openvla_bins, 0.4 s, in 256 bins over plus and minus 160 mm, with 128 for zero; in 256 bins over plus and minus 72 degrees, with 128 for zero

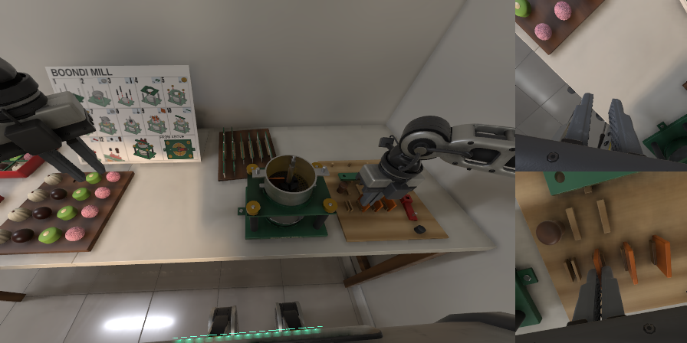R 293 78 459, 0 66 75, 100 -2 2, 4. L -307 -2 311, 0 65 76, 79 -47 40, 20. Base. Camera 1294, 0 -66 -75

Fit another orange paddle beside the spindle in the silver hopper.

122 101 98 128 128 128 0 128 128 128 128 128 128 47 128 128 128
